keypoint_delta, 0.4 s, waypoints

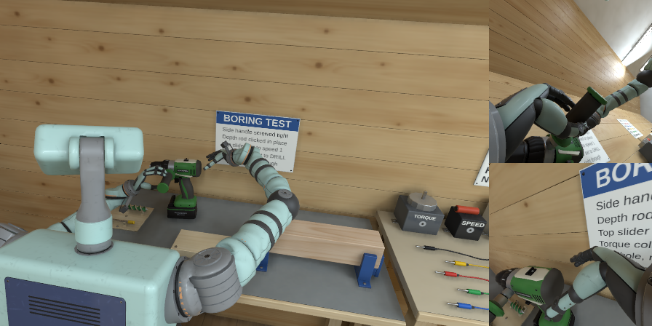R -115 527 1084, -85 53 2, 3 1 100, 81, tips 12 -11 103, 18 88 105, 3 89 105. L -261 556 976, 100 8 4, -8 100 1, 32, tips 13 -19 104, 17 -62 105, 3 -66 105. Base. Camera 776, 2 43 90, 100 -5 0

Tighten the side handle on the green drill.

R481503503503500495497498495t500500500i500501500m500500500 L504500500499507501500492501t499506501i501497500m500500500 B500500500
